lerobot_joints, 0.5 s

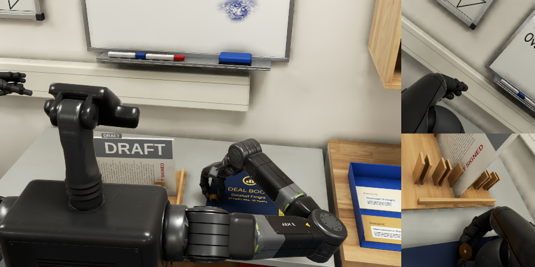R joints 49 53 -44 108 74 -69 -7, 471 -209 928, -1 0 -100, 67 75 0, 19, tips 12 29 124, 24 63 125, 6 64 125, -10 40 62, -21 39 56. L joints 46 46 11 107 65 -77 75, 527 341 1252, 50 -81 -30, -85 -52 -1, 96, tips 15 12 123, 21 -106 124, 4 -106 125, -13 -107 122, -28 -104 102. Torso joints 302. Base. Camera -687 -277 1823, 86 8 -50, 9 -100 -1
{"right_j1.pos": 48.9, "right_j2.pos": 53.4, "right_j3.pos": -44.0, "right_j4.pos": 107.6, "right_j5.pos": 73.8, "right_j6.pos": -68.6, "right_j7.pos": -7.1, "right_grip.pos": 20, "right_thumb_x.pos": 11.8, "right_thumb_y.pos": 29.5, "right_thumb_z.pos": 124.3, "right_index_x.pos": 23.5, "right_index_y.pos": 63.1, "right_index_z.pos": 125.0, "right_middle_x.pos": 6.1, "right_middle_y.pos": 64.5, "right_middle_z.pos": 125.4, "right_ring_x.pos": -9.8, "right_ring_y.pos": 40.1, "right_ring_z.pos": 61.7, "right_little_x.pos": -21.3, "right_little_y.pos": 39.4, "right_little_z.pos": 56.1, "left_j1.pos": 45.6, "left_j2.pos": 45.7, "left_j3.pos": 10.9, "left_j4.pos": 107.4, "left_j5.pos": 65.5, "left_j6.pos": -76.8, "left_j7.pos": 74.5, "left_grip.pos": 100, "left_thumb_x.pos": 15.0, "left_thumb_y.pos": 12.0, "left_thumb_z.pos": 123.1, "left_index_x.pos": 21.1, "left_index_y.pos": -105.7, "left_index_z.pos": 124.2, "left_middle_x.pos": 4.0, "left_middle_y.pos": -106.2, "left_middle_z.pos": 125.3, "left_ring_x.pos": -12.6, "left_ring_y.pos": -106.9, "left_ring_z.pos": 121.5, "left_little_x.pos": -28.1, "left_little_y.pos": -104.4, "left_little_z.pos": 102.2, "t1.pos": 301.5, "forward.pos": 0.0, "left.pos": 0.0, "turn_left.pos": 0.0}

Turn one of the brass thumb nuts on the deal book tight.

{"right_j1.pos": 51.8, "right_j2.pos": 50.8, "right_j3.pos": -44.3, "right_j4.pos": 99.1, "right_j5.pos": 87.3, "right_j6.pos": -73.6, "right_j7.pos": -32.5, "right_grip.pos": 30, "right_thumb_x.pos": 12.2, "right_thumb_y.pos": 24.4, "right_thumb_z.pos": 124.2, "right_index_x.pos": 23.8, "right_index_y.pos": 67.0, "right_index_z.pos": 125.1, "right_middle_x.pos": 6.2, "right_middle_y.pos": 69.6, "right_middle_z.pos": 125.3, "right_ring_x.pos": -9.9, "right_ring_y.pos": 40.2, "right_ring_z.pos": 61.8, "right_little_x.pos": -20.9, "right_little_y.pos": 39.9, "right_little_z.pos": 56.9, "left_j1.pos": 45.6, "left_j2.pos": 45.7, "left_j3.pos": 10.9, "left_j4.pos": 107.5, "left_j5.pos": 65.5, "left_j6.pos": -76.8, "left_j7.pos": 74.6, "left_grip.pos": 100, "left_thumb_x.pos": 15.0, "left_thumb_y.pos": 11.9, "left_thumb_z.pos": 123.1, "left_index_x.pos": 21.1, "left_index_y.pos": -105.6, "left_index_z.pos": 124.2, "left_middle_x.pos": 4.0, "left_middle_y.pos": -106.2, "left_middle_z.pos": 125.3, "left_ring_x.pos": -12.6, "left_ring_y.pos": -106.9, "left_ring_z.pos": 121.5, "left_little_x.pos": -28.2, "left_little_y.pos": -104.4, "left_little_z.pos": 102.2, "t1.pos": 301.5, "forward.pos": 0.0, "left.pos": -0.2, "turn_left.pos": 0.0}
